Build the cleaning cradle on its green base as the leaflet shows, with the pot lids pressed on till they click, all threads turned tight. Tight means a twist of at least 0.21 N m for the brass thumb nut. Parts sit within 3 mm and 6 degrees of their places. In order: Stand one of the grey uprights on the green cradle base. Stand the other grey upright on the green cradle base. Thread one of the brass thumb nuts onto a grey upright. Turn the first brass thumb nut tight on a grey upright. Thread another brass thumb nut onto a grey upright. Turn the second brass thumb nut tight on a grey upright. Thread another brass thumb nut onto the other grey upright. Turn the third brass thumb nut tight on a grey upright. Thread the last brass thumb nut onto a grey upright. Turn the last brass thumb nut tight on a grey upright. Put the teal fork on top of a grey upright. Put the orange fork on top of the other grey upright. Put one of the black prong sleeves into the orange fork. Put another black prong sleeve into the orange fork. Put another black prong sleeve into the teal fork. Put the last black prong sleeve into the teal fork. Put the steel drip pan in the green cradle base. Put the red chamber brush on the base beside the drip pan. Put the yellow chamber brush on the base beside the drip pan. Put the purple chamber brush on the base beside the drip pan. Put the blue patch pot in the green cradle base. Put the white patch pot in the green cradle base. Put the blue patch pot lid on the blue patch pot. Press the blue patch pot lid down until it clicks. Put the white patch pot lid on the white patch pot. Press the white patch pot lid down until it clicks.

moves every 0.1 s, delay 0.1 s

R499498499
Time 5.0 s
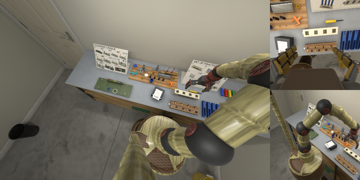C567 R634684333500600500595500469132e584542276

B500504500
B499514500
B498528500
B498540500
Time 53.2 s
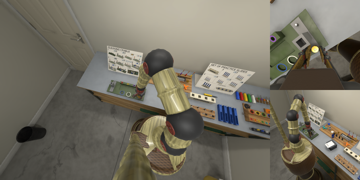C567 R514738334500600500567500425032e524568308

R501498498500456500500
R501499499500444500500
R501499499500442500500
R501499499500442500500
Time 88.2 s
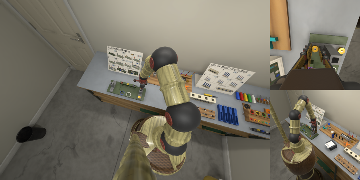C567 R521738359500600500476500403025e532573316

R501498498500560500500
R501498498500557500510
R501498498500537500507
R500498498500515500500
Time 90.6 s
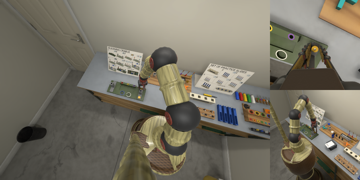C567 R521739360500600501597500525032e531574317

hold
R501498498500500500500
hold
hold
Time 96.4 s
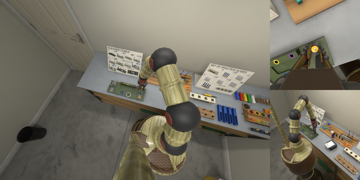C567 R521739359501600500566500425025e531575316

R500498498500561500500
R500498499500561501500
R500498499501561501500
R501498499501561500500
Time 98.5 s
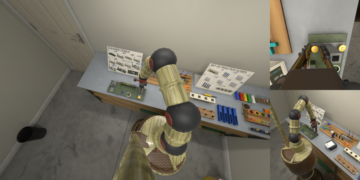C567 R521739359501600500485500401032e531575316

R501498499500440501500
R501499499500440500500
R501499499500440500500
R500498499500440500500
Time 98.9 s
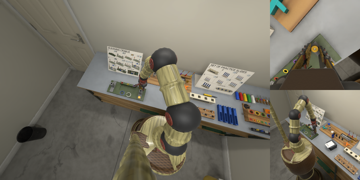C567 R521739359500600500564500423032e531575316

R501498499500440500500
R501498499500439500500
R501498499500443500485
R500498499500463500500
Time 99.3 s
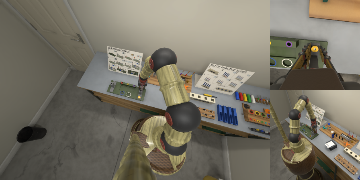C567 R521739359500600500600500498032e531575316

hold
hold
hold
hold
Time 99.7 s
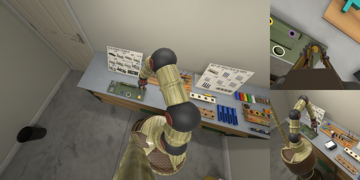C567 R521739360500600500595499530026e531575316

hold
hold
R500498498500504501500
R500498498500523501500
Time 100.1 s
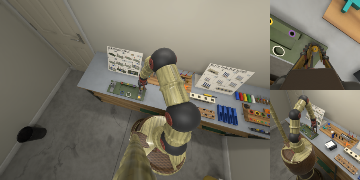C567 R521739360501600500595499530025e531575316

R500498498500545500500
R500498498500558500500
R500498498501561500500
R500498499501562500500
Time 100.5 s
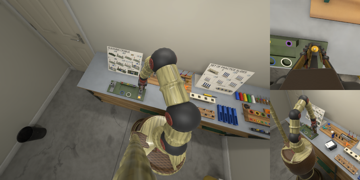C567 R521739359500600500598500480025e531575316

R500498499500561500500
R500498499500561501500
R501498499500560501500
R501498499500560500500
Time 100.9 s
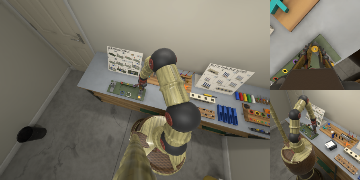C567 R521739359500600500548500412025e531575316

R501498499501560500500
R501498498501561500500
R501498498500561500500
R501498498500560500500
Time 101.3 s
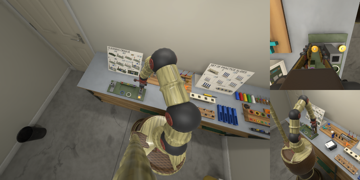C567 R521739359500600501466501406025e532575316

R501498498500556500510
R501498498500537500507
hold
hold
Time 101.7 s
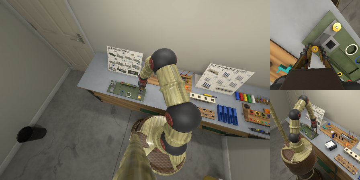C567 R521739359500600501412500453025e532575316

hold
hold
R500498499500496500500
R500498499500476500500
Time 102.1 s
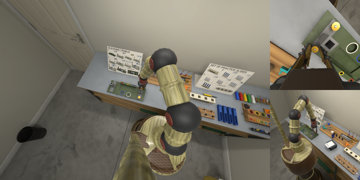C567 R521739359500600500411500455032e531575316

R501498499500455500500
R501499499500443500500
R501499499500440500500
R501498499500439500500
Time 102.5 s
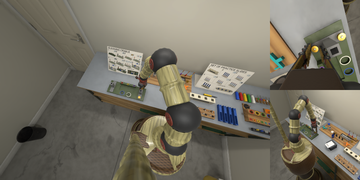C567 R521739359500600500454500411032e531575316

R501498499500440500500
R501498498500440500500
R501498498500440500500
R500498499500439500500
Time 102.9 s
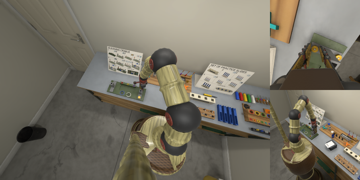C567 R521739359500600500527500404032e531575316

R500498499500439500500
R501498499500440500500
R501498499500440500500
R501498499500440500500
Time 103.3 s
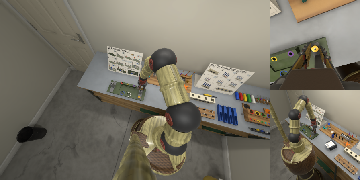C567 R521739359500600501590500457032e531575316

R501499499500444500485
R501499499500463500500
hold
hold
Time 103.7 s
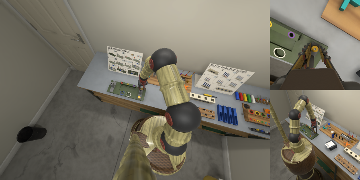C567 R521739360500600501596500528032e531575316

R500498498500500500500
hold
hold
hold
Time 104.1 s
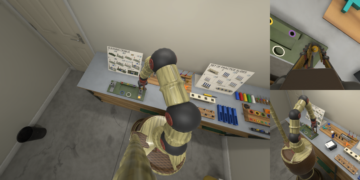C567 R521739359500600500595500530026e531575316

hold
R500498499500500500490
hold
hold
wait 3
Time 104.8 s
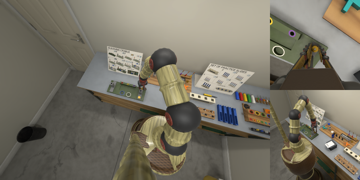C567 R521740360500600500595499530025e531575316

hold
R500498498500524500500
R500498498500547500500
R500498498500560500500
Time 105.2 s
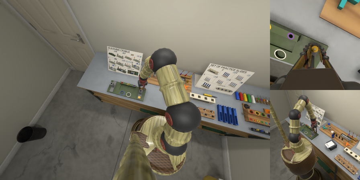C567 R521740359500600500599499510025e531575316

R501498498501561500500
R501498498501561500500
R501498498500561500500
R501498499500560501500
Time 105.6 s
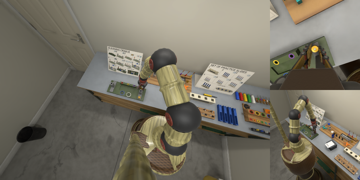C567 R521740359501600501573500432025e531575316

R501498498500560501500
R501498498500560500500
R501498498500561500500
R501498498500561500500
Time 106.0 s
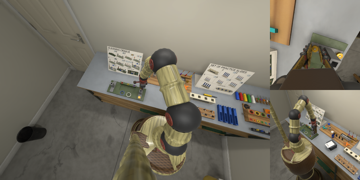C567 R521740359500600500487500401025e532575316

R501498498500561500500
R501498498500560500500
R501498498500556500510
R501498498500537500507
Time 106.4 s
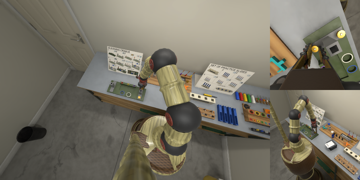C567 R521740359500600500423500436025e532575316

hold
hold
R501498498500500500500
hold
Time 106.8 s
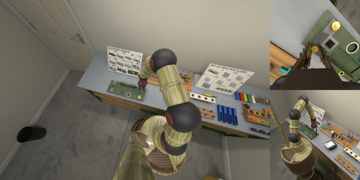C567 R521740359500600500411500455032e531575316

R500498499500496500500
R500498499500476500500
R501498499500454500500
R501498499501442500500
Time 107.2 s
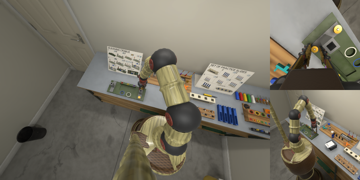C567 R521740359500600500422500437032e531575316

R501498499500440500500
R501498499500440500500
R501498499500440500500
R501499499500440500500
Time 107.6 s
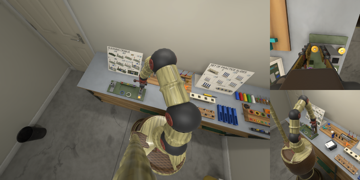C567 R521739359500600500506500400032e531575316

R500498498500440500500
R500498498500440500500
R501498499500440500500
R501499499500439500500
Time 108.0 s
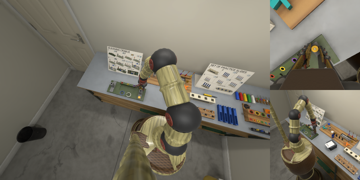C567 R521739359500600501572500431032e531575316

R501499499500439500500
R501498499500440500500
R501498499500444500485
R501498499500463500500
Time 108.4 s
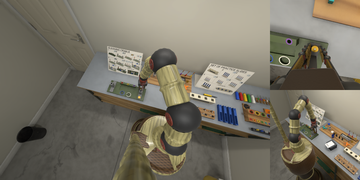C567 R521740359500600501600500508032e531575316

hold
hold
R500498499500500500500
hold
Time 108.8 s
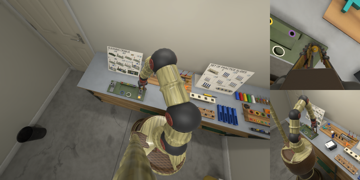C567 R521740360500600500595500530026e531575316

hold
hold
R501498499500504500500
R501498499500524500500
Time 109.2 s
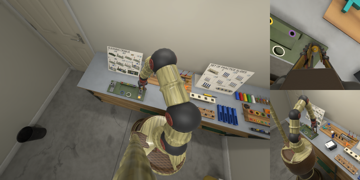C567 R521740360500600500596500529025e531575316

R501498499500546500500
R501498499500558500500
R501498499500560500500
R501498498500560500500
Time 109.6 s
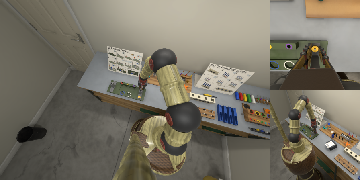C567 R521740360500600500595500468025e532575316

R501498498500560500500
R501498498500560500500
R501498498500560500500
R501498498500560500500
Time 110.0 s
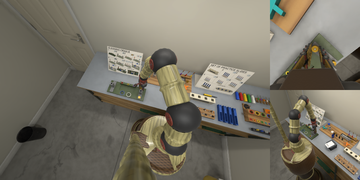C567 R521740359500600500539500408025e532575316

R501498498500561500500
R501498498500561500500
R501498498500560500500
R501498498500560500500
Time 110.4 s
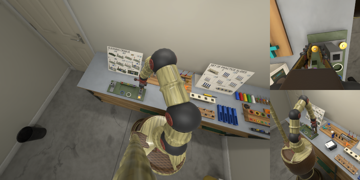C567 R521740359500600500456500410025e532575316

R501498498500556500510
R501498497500537500507
hold
hold
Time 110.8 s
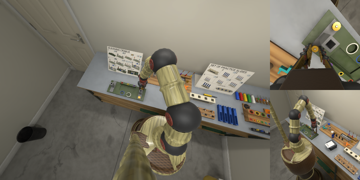C567 R521740359500600501411500455025e532575316

R501498498500500500500
R500498499
hold
hold
hold
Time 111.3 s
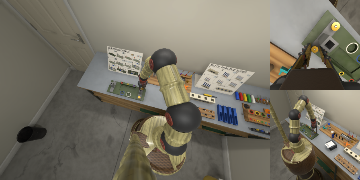C567 R521740359500600500411500455032e531575316

R501498499500476500500
R501498499500453500500
R501498499500441500500
R500498499500440500500
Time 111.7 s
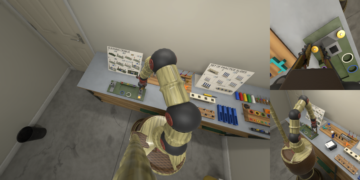C567 R521740359500600500436500423032e531575316

R500498499500439500500
R501498499500439500500
R501498499500440500500
R501498499500440500500
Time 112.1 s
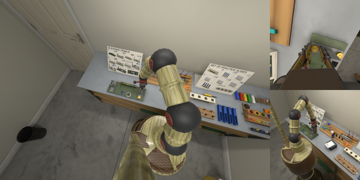C567 R521740359501600500517500401032e531575316

R501498499500440500500
R501499498500440500500
R501499498500440500500
R501498499500439500500
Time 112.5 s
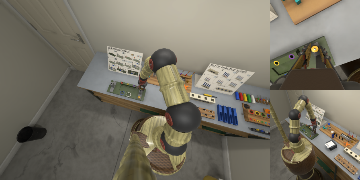C567 R521740359501600501585500447032e531575316

R501498499500439500500
R501498499500444500468
R500499498500464500500
R500498499500485500500
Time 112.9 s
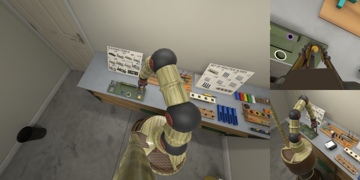C567 R521740360500600501597500525032e531575316

hold
hold
hold
hold
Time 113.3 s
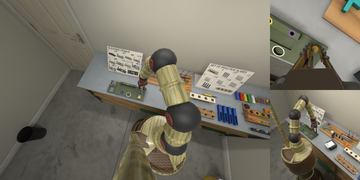C567 R521740359500600501595499530026e531575316

hold
R500498499500504500500
R501498498500524501500
R501498498500545501500
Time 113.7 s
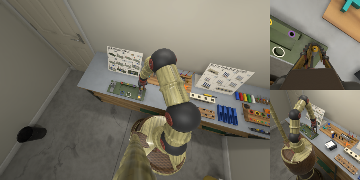C567 R521740360501600500597499526025e531575316

R501498498500558500500
R500498498500560500500
R500498498500560500500
R501498498500560500500
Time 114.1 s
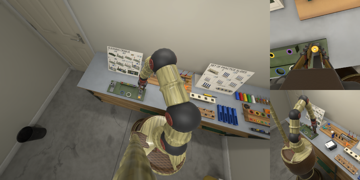C567 R521740359500600500586500449025e531575316

R501498498500561500500
R501498498500561500500
R501498498501560500500
R500498498501561500500
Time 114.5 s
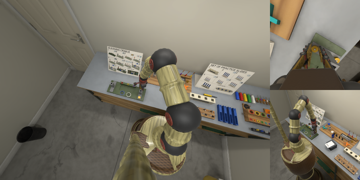C567 R521740359500600500519500402026e531575316

R501498499500561500500
R502498498500561500500
R502498497500562500500
R501498497500559500506
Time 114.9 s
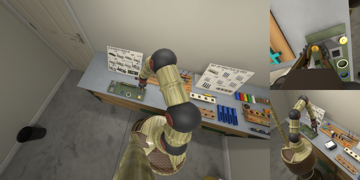C567 R521740359500600501439501421026e532575316

R501498499500538500500
R501498498499516500500
hold
hold
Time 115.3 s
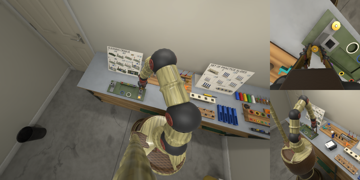C567 R521740359500600500411500455029e532575316

hold
R500499499500496500500
R500499499500478500500
R501498499500458500500
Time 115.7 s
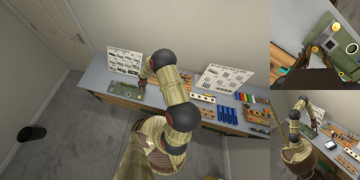C567 R521740359500600500416500445033e531576316

R501498499501447500500
R501498499501445500500
R501498499500445500500
R501498499500444500500
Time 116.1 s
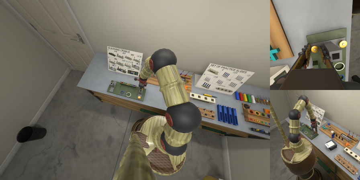C567 R521740360500600501477501403033e531575316

R501499499500444500500
R501498498500448500468
R501498498500466500500
hold
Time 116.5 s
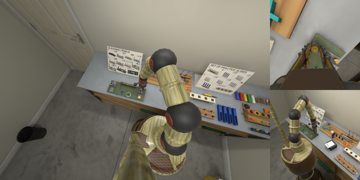C567 R521740359500600501541501409033e531575316

hold
hold
hold
hold
